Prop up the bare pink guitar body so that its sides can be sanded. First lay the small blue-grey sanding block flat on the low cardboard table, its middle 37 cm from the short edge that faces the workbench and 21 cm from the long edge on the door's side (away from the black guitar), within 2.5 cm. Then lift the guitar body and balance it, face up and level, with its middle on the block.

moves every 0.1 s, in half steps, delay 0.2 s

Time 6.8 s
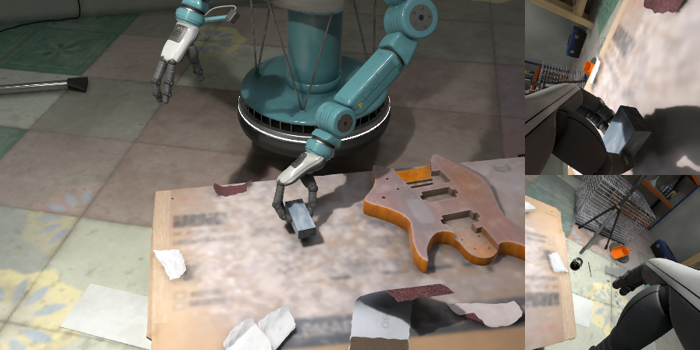C537 R451677566500600500438500422096t515488623i521606624m504606625e413600628 L518735524512591460596500530034t515477624i522429625m505428625e581650588

L513532499
L503522501
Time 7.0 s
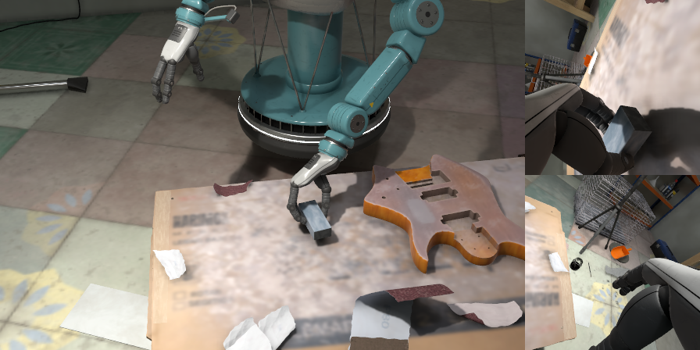C537 R451677566500600500438500422096t515488623i521606624m504606625e413600628 L523738524513591460595500531034t515477624i522428625m505428625e580650588

L500510500
L498502501
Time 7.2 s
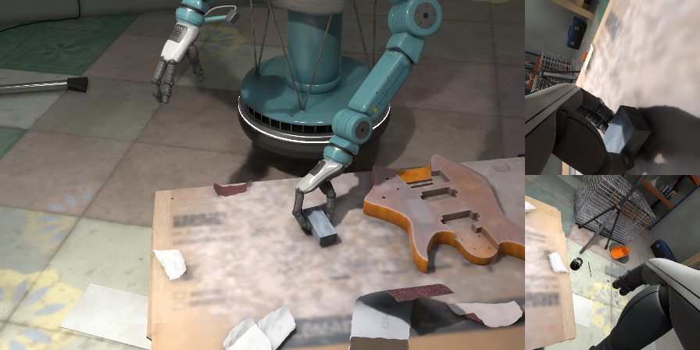C537 R451677566500600500438500422096t515488623i521606624m504606625e413600628 L524741524513591460595500532034t515477624i522428625m505428625e579650588

hold
hold
